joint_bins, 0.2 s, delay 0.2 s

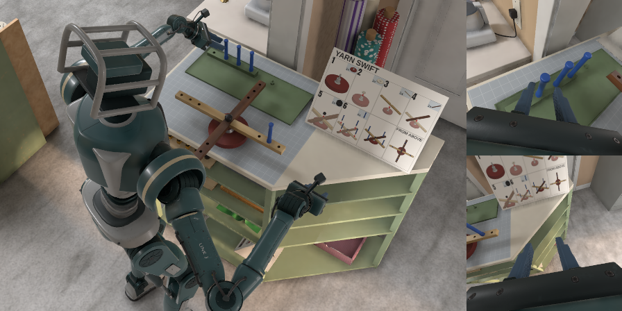R joints -45 67 46 128 -108 49 5, 423 -394 219, 74 20 -64, 27 -96 1, 42. L joints 34 38 -12 70 -115 55 -33, 647 379 109, 71 -32 -63, -41 -91 0, 34. Torso joints 474. Base. Camera -309 -918 1598, 36 46 -81, 79 -61 1

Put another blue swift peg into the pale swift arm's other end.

128 128 128 128 128 128 128 97 133 124 126 119 128 125 123 79 128 128 128 128
